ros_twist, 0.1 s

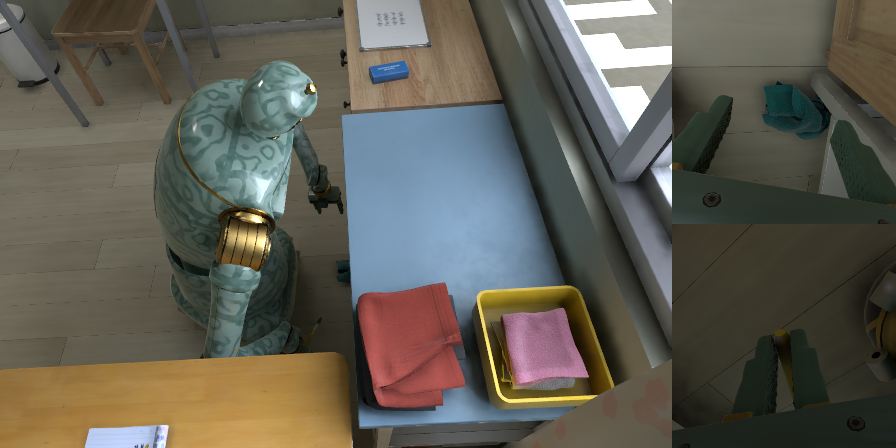R 234 -281 207, 3 -2 -100, -93 37 -4, 12. L 320 267 278, 16 -1 -99, 98 -11 16, 75. Base. Camera 472 -723 1695, -7 55 -83, 100 4 -6

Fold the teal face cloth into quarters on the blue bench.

right_twist: {linear: {x: 0.000, y: 0.000, z: 0.000}, angular: {x: 0.00, y: 0.00, z: 0.00}}
right_gripper: {position: 0.000}
left_twist: {linear: {x: 0.000, y: 0.000, z: 0.000}, angular: {x: 0.00, y: 0.00, z: 0.00}}
left_gripper: {position: 0.075}
cmd_vel: {linear: {x: 0.033, y: 0.065}, angular: {z: 0.22}}
